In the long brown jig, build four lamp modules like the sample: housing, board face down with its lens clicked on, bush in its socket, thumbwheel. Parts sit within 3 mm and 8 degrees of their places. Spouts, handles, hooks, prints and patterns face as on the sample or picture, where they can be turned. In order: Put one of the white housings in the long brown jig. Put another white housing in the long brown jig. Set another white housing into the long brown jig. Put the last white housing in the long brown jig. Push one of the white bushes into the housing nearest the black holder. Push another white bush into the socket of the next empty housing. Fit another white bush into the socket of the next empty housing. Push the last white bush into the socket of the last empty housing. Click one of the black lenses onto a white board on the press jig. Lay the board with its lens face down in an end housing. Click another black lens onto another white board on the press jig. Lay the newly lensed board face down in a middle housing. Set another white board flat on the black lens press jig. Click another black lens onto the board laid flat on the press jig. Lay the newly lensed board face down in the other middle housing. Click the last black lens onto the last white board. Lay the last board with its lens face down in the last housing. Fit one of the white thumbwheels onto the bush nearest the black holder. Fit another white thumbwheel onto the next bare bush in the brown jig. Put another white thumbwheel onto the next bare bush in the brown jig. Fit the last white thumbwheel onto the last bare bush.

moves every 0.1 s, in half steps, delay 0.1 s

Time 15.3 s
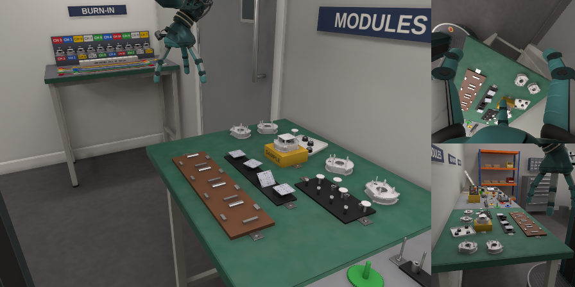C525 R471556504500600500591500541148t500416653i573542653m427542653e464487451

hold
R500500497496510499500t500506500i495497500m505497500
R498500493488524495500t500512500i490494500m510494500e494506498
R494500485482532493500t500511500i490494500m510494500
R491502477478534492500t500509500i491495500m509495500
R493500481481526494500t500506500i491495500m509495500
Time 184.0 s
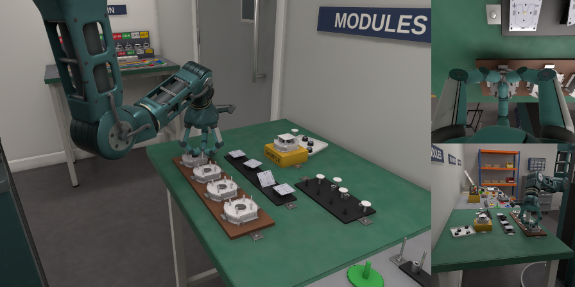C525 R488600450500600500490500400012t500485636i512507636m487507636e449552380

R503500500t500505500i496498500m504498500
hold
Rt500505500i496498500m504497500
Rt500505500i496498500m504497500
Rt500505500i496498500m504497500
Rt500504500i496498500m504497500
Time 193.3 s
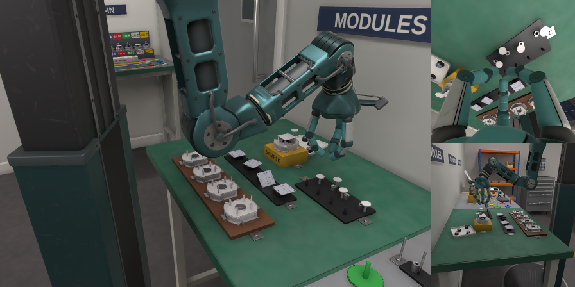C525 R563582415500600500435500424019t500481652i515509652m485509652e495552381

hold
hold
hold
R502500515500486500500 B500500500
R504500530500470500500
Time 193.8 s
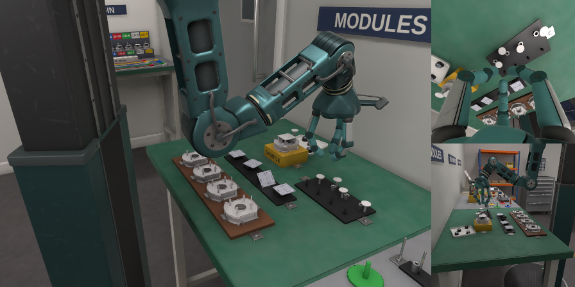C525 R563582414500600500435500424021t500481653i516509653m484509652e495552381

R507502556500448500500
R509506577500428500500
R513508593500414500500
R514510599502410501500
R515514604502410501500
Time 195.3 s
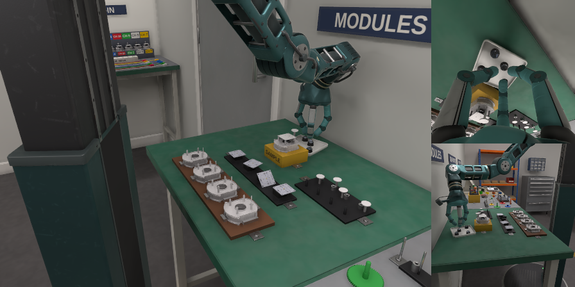C525 R570595475500600500564500423021t500481653i516509653m484509652e533527418

R501500498500500500500
R500500500
hold
hold
R500504500
R502510501
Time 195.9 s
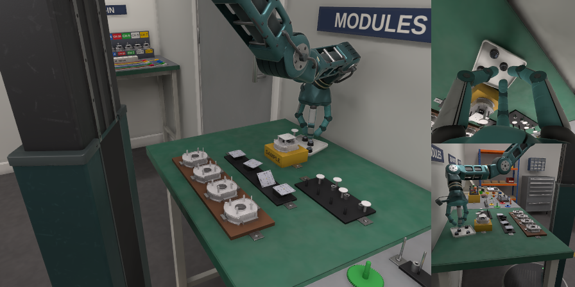C525 R571595475500600500563500423021t500481653i516509653m484509652e533527418

R502518501
R502524501
R501526498
R502520499
R502514501
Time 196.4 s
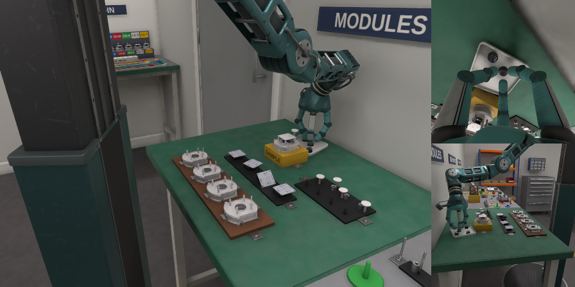C525 R571601475500600500563500423021t500481653i516509653m484509652e534526419

R500508500
hold
R500502500
hold
R500500500
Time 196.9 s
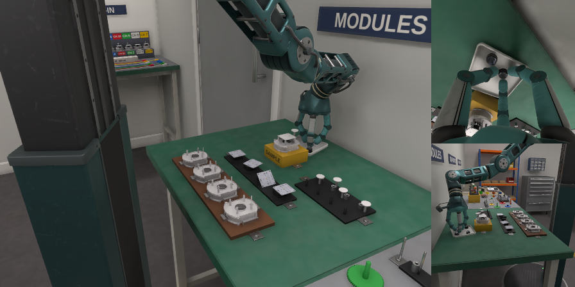C525 R571602475500600500563500423021t500481653i516509653m484509652e535524420

Rt500503500i497498500m502499500
Rt500505500i495497500m504498500
Rt500505500m504497500
Rt500505500i495497500m504497500
Rt500502499i497498498m503498498
Rt500505497i492496495m507496496
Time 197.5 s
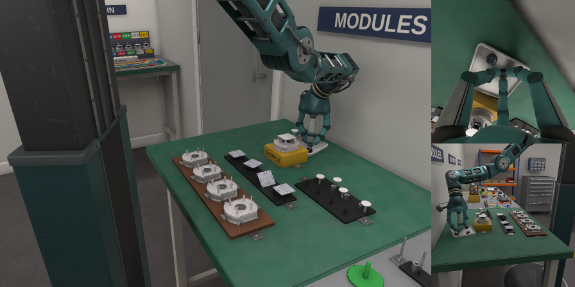C525 R571602475500600500563500423014t500485653i513507654m486508653e535524420

Rt500508495i489493493m511494493
hold
Rt500508496
hold
hold
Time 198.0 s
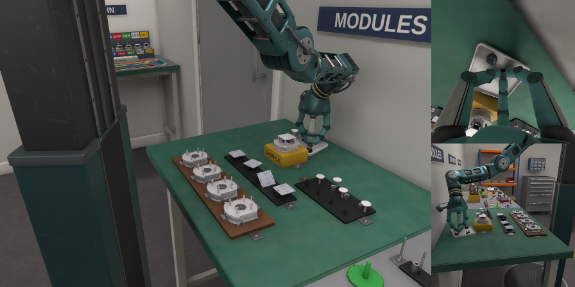C525 R571602475500600500563500423012t500486652i512507652m487508652e535524420

R500488500
R498474499
R487456496500498500500
R474440491
R453430483500498500500
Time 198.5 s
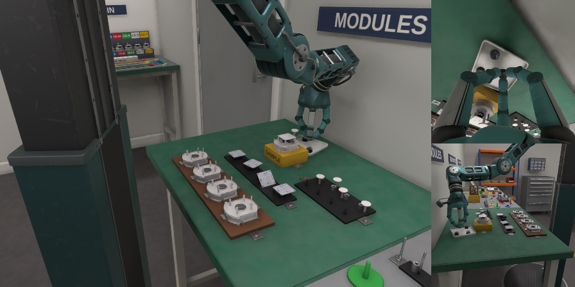C525 R569595475500600500564500423012t500486652i512507652m487508652e533528418

R434426475
R413434469499506502500
R398446465499514502500
R389470460498520501500
R383496459498522501500
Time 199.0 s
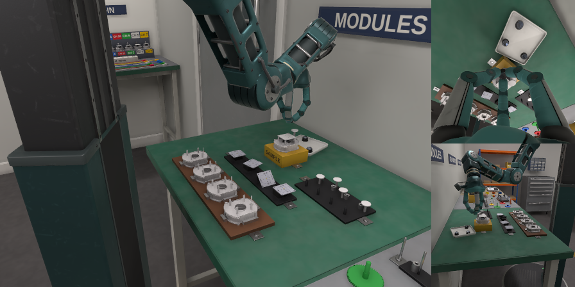C525 R549579467501600501559500420012t500486652i512507652m487508652e518541409

R381524458499522502500
R387542460499520502500
R396554463499516502500
R409558468500512500500
R434550475500508500500
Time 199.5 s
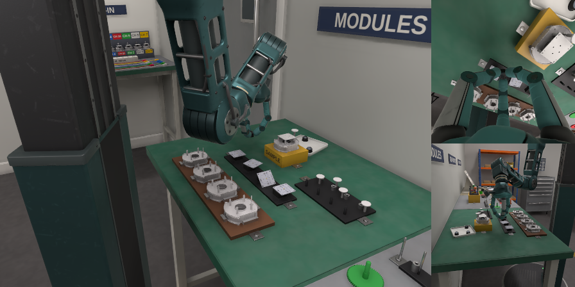C525 R520588457500600500544500410012t500486652i512507652m487508652e496551390

R461536485
R483518495
hold
hold
hold
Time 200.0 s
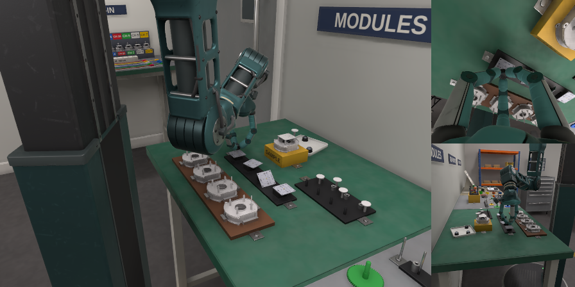C525 R512594454500600500542500409012t500486652i512507652m487508652e490552381

hold
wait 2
R500504500t500510495i486492492m513493493
R500510500t500517490i478487484m521488486
R500516500500502500500t500522487i472484479m527485481
R500518500m527484480
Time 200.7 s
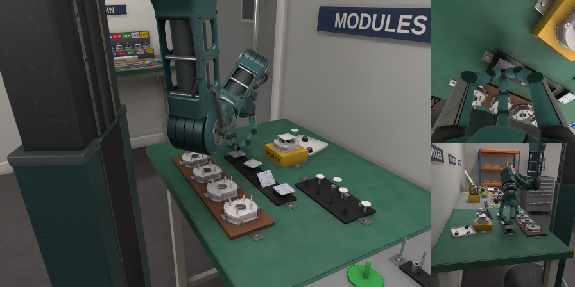C525 R512595454500600500542500409011t500486652i511507652m487507652e490552381

R501518498
R501516498
R500516500
R500520500
R500520500
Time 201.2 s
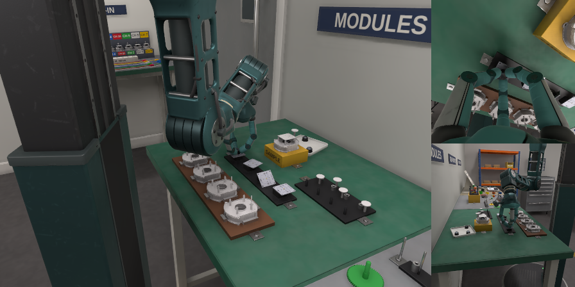C525 R512598454500600500541500409010t500487651i511506652m488507651e489552381

R501520498
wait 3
R501516498
R501510498
R500504500
R500498500
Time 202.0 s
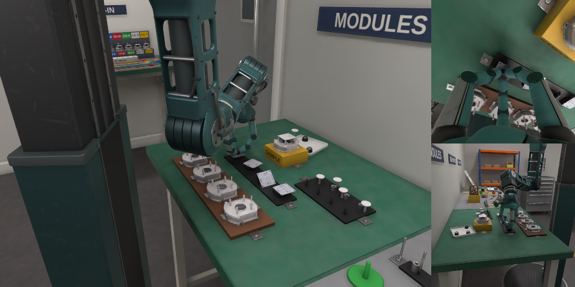C525 R512598454500600500541500409010t500487651i511506652m488507651e489552380

R501492498
R501490498
R500490500
hold
hold
